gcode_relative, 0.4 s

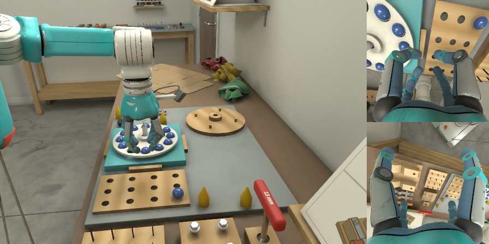R 405 -110 321, 0 0 -100, 0 100 0, 126, tips 0 -73 123, 72 0 123, 0 72 123, -72 0 123. L 424 276 99, 0 0 -100, 99 -12 0, 32, tips 0 23 123, 23 0 123, 0 -23 123, -23 0 123. Base. Camera 732 -188 425, -37 82 -45, 92 40 -2

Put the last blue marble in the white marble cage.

T2 G91 G1 X74.5 Y-35.3 Z-15.7 A0.4 B0.0 C-4.4 S31.9
